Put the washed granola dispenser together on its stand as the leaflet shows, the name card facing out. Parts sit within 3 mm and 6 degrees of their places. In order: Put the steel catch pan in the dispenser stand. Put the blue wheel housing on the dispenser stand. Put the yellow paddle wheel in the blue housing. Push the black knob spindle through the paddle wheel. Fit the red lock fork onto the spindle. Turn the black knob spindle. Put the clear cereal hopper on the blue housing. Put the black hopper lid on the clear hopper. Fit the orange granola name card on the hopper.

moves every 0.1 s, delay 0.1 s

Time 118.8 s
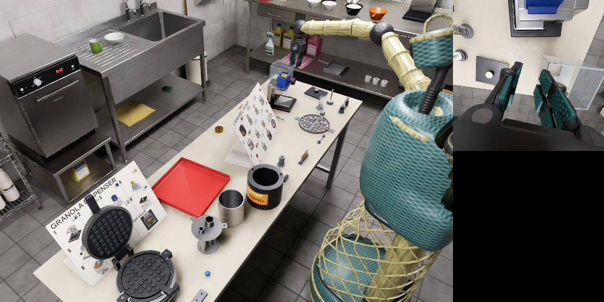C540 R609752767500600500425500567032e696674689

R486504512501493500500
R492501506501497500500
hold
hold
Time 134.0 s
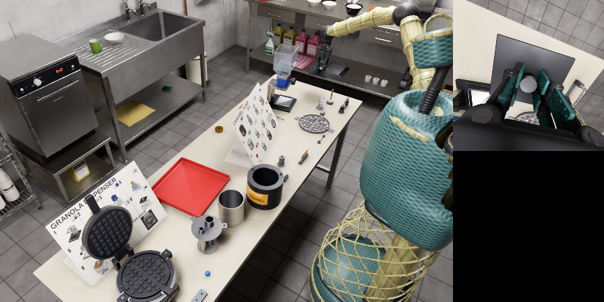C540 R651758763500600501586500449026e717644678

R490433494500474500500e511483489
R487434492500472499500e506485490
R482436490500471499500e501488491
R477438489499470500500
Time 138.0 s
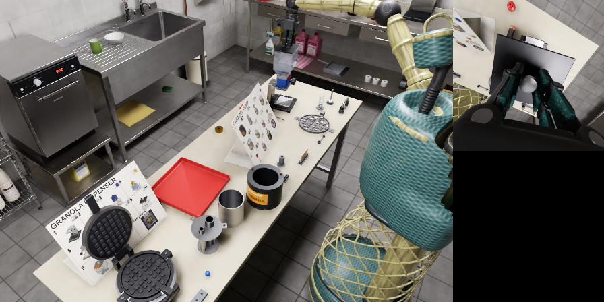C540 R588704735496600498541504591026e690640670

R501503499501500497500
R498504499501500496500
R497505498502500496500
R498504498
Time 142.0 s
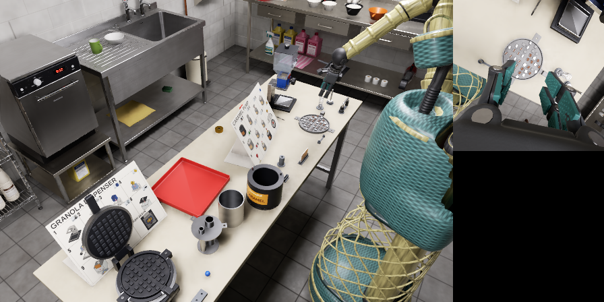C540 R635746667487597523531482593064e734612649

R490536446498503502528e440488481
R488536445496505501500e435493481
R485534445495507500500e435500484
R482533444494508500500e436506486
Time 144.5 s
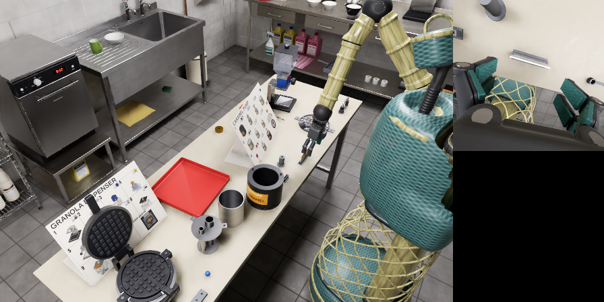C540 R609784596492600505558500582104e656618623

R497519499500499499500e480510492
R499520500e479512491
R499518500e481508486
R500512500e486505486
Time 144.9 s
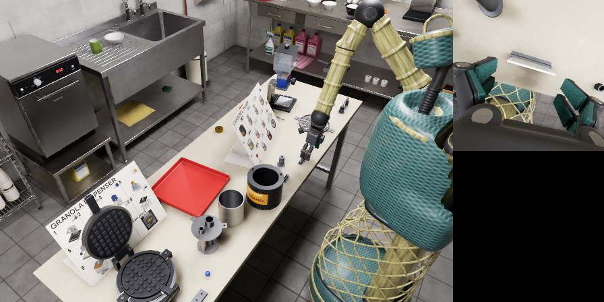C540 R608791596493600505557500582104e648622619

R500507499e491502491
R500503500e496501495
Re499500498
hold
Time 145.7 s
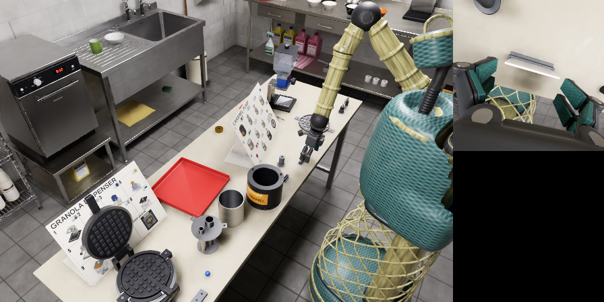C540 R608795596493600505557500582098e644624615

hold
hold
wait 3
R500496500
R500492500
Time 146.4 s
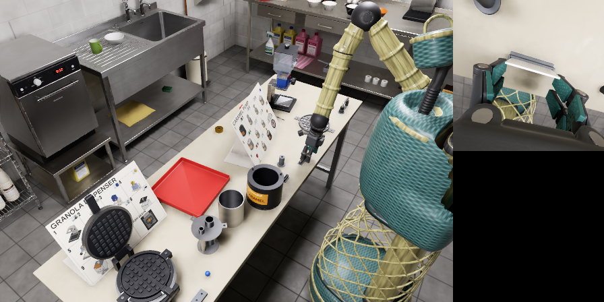C540 R608795596493600505557500582079e644623615

R501487501
R501481502e522492519
R501472507e534490529
R501466514500500501500e544489536
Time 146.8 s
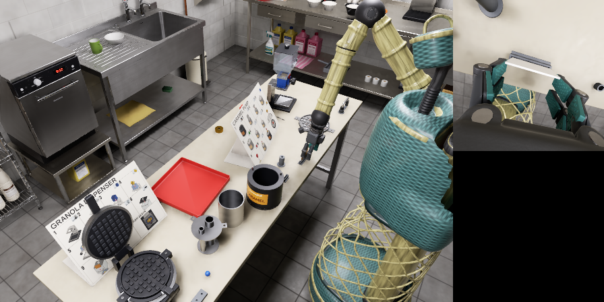C540 R608789597493600505557499582079e650621620

R503461525e555490543
R505459535499499501500e562493545
R505458544499498501500e569497546
R506460550500498501500e568502541
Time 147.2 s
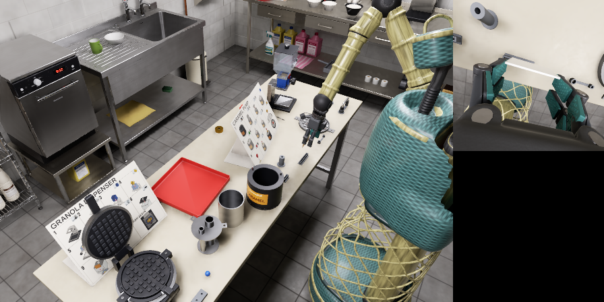C540 R609773607492600505556501583079e673616637

R506461554501498501500e567505536
R506463554501498501500e563508531
R505464556501497501500
R506465557500497501500
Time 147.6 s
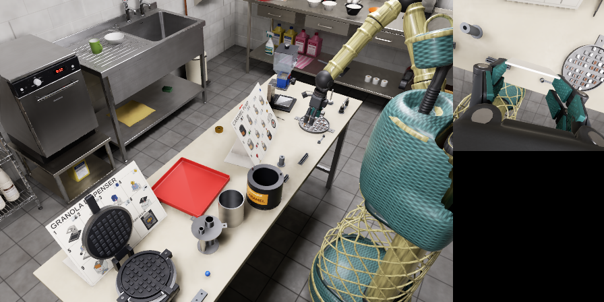C540 R611756629489599504553502585079e703618654

R506466557500498501500
R505466558501498501500e544515516
R504467558501497501500
R504468559501497502500
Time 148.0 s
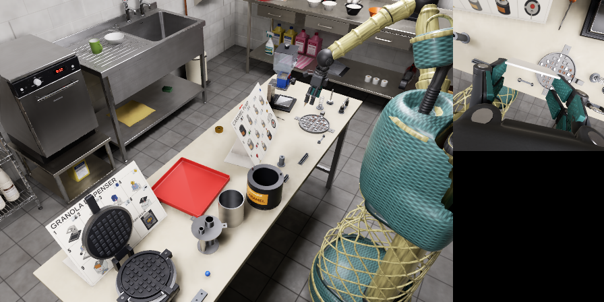C540 R614741653487599503550504587079e725624663

R504468558501497502500e527514510
R503468558501497502500e522515510
R502470559501498501500e515513509
R502471560501498501500e510512509
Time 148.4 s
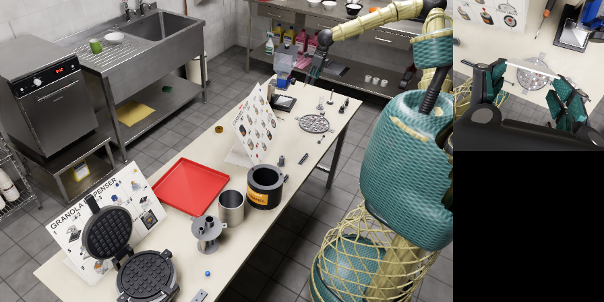C540 R616727678484599502545505589079e738631668

R501472561501498502500e505512509
R499475559501498502500e498511508
R495480557e490510509
R491486553501499501500e483510509
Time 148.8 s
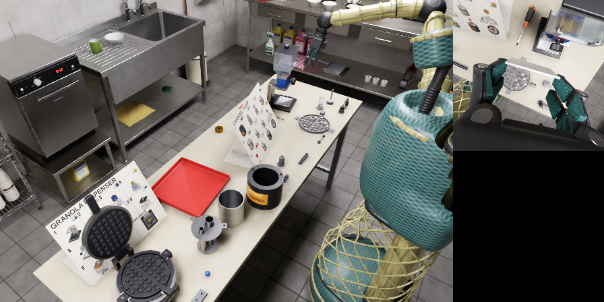C540 R616714705482598501542506591079e741637673

R488494543e480509508
R488500531e481508507
R489503518
R491504507
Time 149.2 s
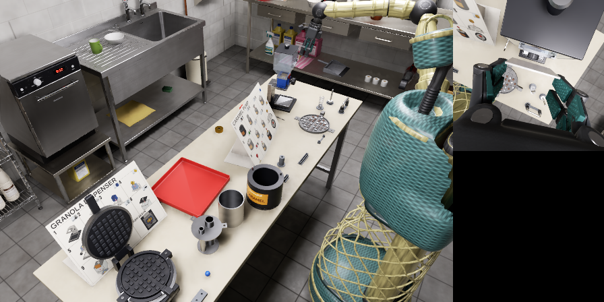C540 R613711722481598501541507591079e733641676

R495503501
hold
hold
hold
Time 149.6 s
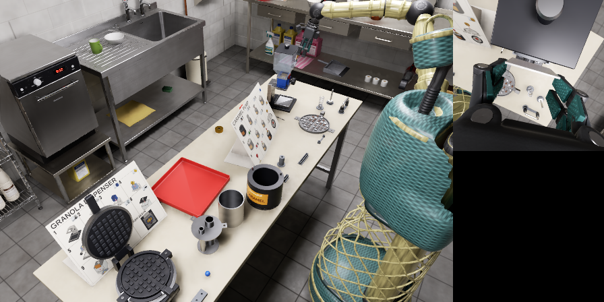C540 R610712726481598502541506591079e731642677

hold
R499499499
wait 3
R498501499
R497502499
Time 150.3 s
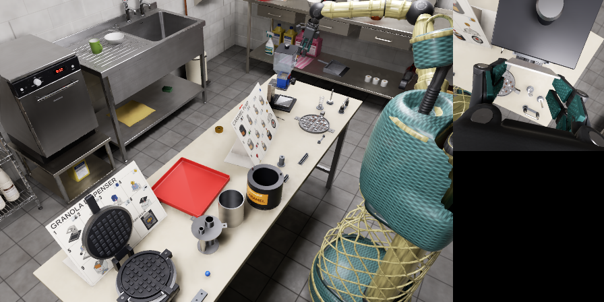C540 R610712726481598502541506591079e731642677

R496503500499500500500
R496503501498500500500
R496504501
R496504501499500500500
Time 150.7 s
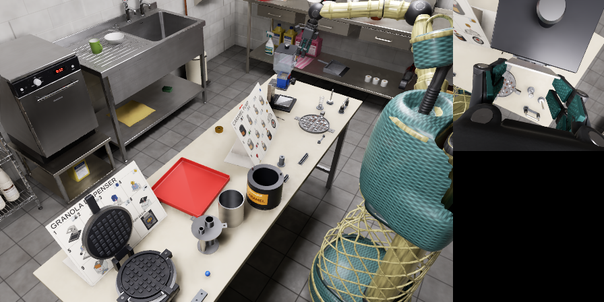C540 R609713726481598500541507591079e729643677

R496504501499500500500
R496504500499500500500
R497504500
R499504500
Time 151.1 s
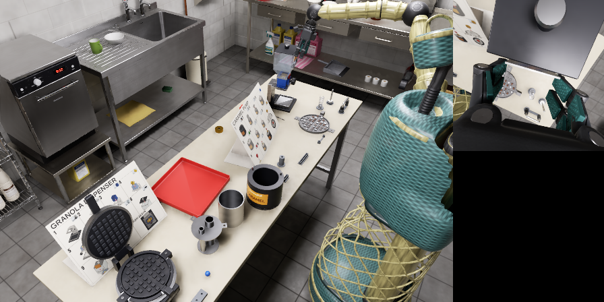C540 R607715727481598499541509591079e727644678

R500505500
R500504500
R500502501499500500500
R500502501501500498500
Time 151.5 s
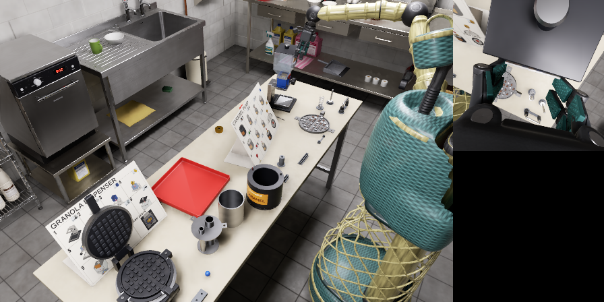C540 R607717727481598499541509591079e726645679

R499503499504501496500
R497503497506501495500
R497503497505500495500
R498505497503500496500
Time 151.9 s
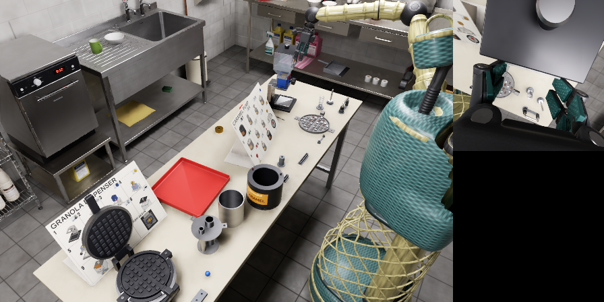C540 R607719727485599503542503591079e723642677

R499505499
R500505499500500499500
R500505499500500499500e498504503
R499505499
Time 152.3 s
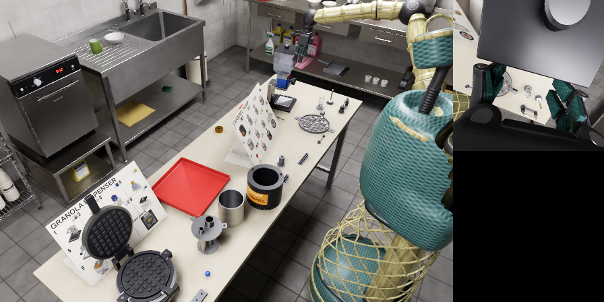C540 R606721726489599505542500591079e721641676

R499505499500500499500
R500503499
hold
hold
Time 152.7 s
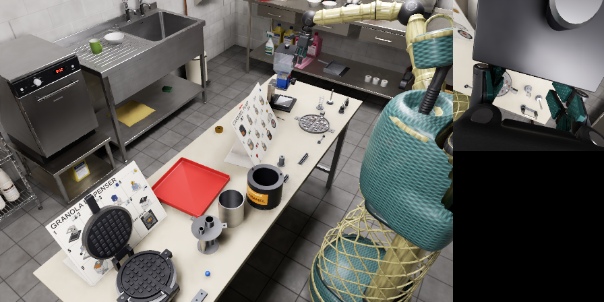C540 R606723726490599505542499591079e720642677

R500502500500500500517
hold
hold
R499499499
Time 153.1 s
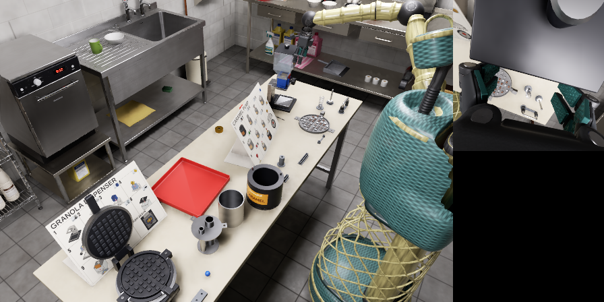C540 R606723726490599505542499591096e720643677

hold
hold
hold
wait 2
R502498498
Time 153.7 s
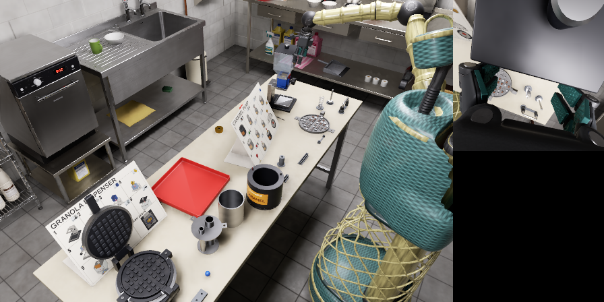C540 R606723726490599505542499591096e720642677

R505497497
R509496495
R513495493
R521494490
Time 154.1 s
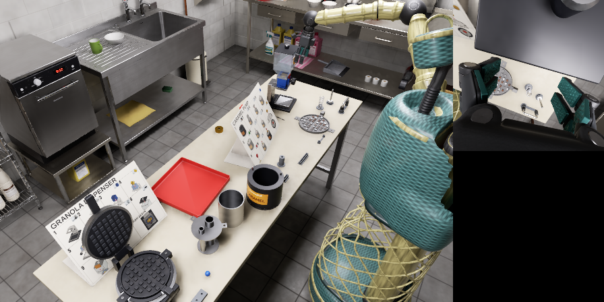C540 R609722725490599506542499591096e723642677

R529493486e532495496
R536492483e539496495
R539493482e542497493
R536495482e539498492
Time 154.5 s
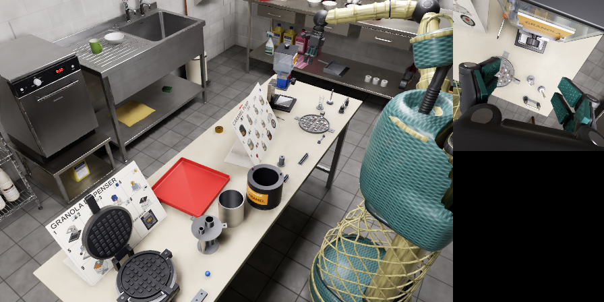C540 R622719719490599506542499591096e736639675

R532496484e534500493
R523498488e524501495
R515499493e514501497
R506500497e506501499
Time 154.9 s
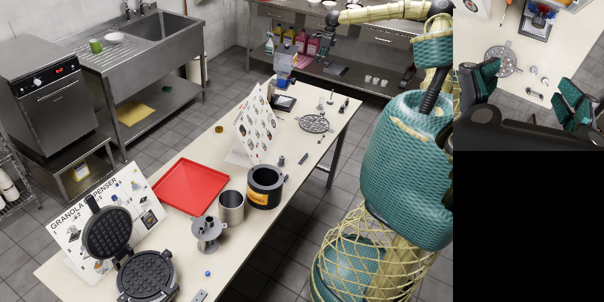C540 R634718713490599506542499591096e751639672

hold
hold
hold
hold
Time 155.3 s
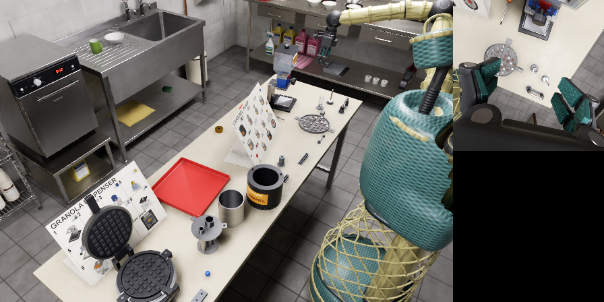C540 R635718713490599505542499591096e753639672

hold
hold
hold
hold
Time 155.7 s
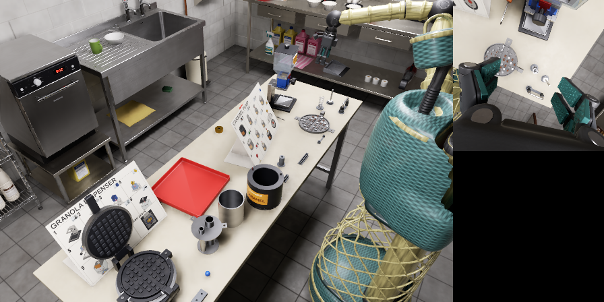C540 R635718713490599505542499591096e753639672

hold
hold
hold
hold
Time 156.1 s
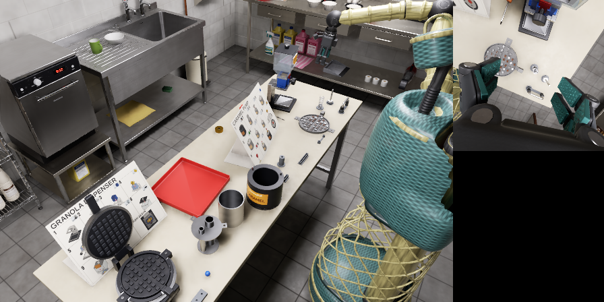C540 R635718713490599505542499591096e753639672

done
